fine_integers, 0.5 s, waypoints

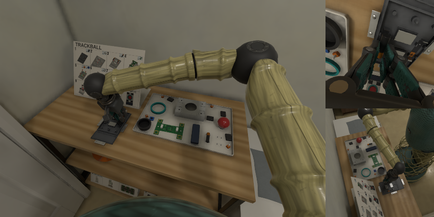R 535 354 852, 30 -1 -95, 1 100 -1, 13. Base. Camera 129 23 1376, 68 20 -70, 29 -96 0
53520,35424,85185,90,28381,-124,1302,0,0,0

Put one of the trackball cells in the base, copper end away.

53583,35323,83653,93,28376,-138,800,-35,0,3
